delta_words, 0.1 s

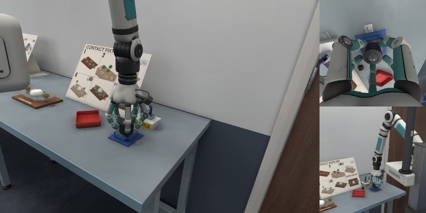R -89 315 592, 0 100 0, -100 0 10, 59, tips 0 -38 146, 36 -12 147, 22 30 146, -22 31 146, -36 -11 146. Base. Camera 370, 3 38 93, 100 -8 0

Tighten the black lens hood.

R right 0 ccw 1 close 1t500500500i500500500m500499500r500499500l501500500 B500500500
